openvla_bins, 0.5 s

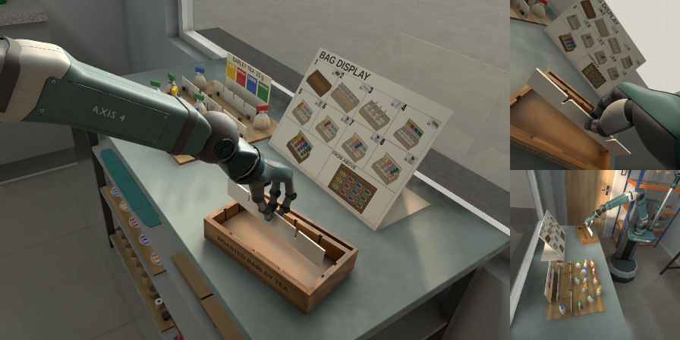R 33 78 797, 6 84 54, 79 -37 49, 0, tips 15 38 125, 21 51 126, 4 53 124. Base. Camera 642, 5 -82 -57

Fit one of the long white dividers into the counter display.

128 129 127 128 128 128 1 128 128 128 128 128 128 128 128 128 128 128 128
